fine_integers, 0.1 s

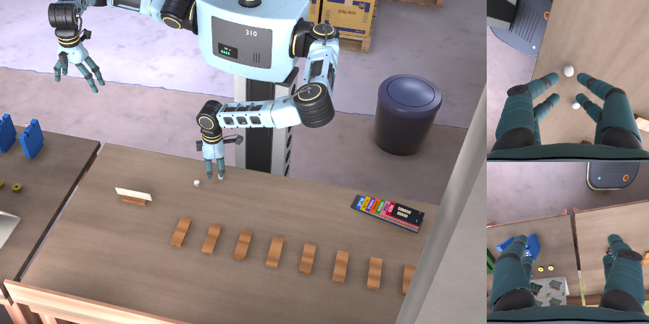R 388 -415 265, 0 0 -100, 0 100 0, 112, tips 19 -66 131, 19 66 131, -19 66 131, -19 -66 131. L 374 17 40, 0 1 -100, 84 53 0, 25, tips 19 21 131, 19 -21 131, -19 -21 131, -19 21 131. Base. Camera 1492 582 1352, -64 -27 -72, -39 92 0
38832,-41469,26474,-2,-31400,-21,11170,1858,-6585,13116,1857,6570,13121,-1857,6570,13121,-1857,-6569,13121,37415,1703,3964,-15110,-27447,-95,2503,1857,2060,13072,1857,-2063,13085,-1857,-2062,13087,-1857,2089,13136,0,0,0

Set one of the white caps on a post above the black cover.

38829,-41456,26474,-1,-31393,-12,11170,1858,-6583,13117,1857,6567,13123,-1857,6567,13123,-1857,-6567,13123,37526,1528,3482,-15136,-27511,-55,2571,1857,2066,13069,1857,-2097,13094,-1857,-2097,13096,-1857,2079,13141,13,6,-1
